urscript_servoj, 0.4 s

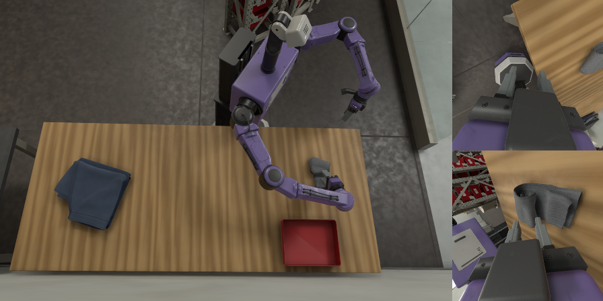R joints 87 39 84 61 -3 -120 23, 536 -196 878, -46 56 -69, 43 -54 -72, 32. L joints 92 57 87 106 -51 -87 72, 492 164 880, 0 -34 -94, -1 -94 34, 45. Torso joints 668. Base. Camera 269 -783 2274, -14 30 -94, 85 53 4
servoj([1.5158, 0.6813, 1.4703, 1.0562, -0.0575, -2.0975, 0.4045]) # right
rq_move(168) # right
servoj([1.5984, 0.9872, 1.5172, 1.8572, -0.8882, -1.5179, 1.2644]) # left
rq_move(132) # left
set_torso([0.668])
set_base([0.000, 0.000, 0.0000])

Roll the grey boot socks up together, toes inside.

servoj([1.6286, 0.7625, 1.4439, 1.2736, -0.3067, -1.9253, 0.4839]) # right
rq_move(154) # right
set_base([0.000, 0.000, 0.0001])
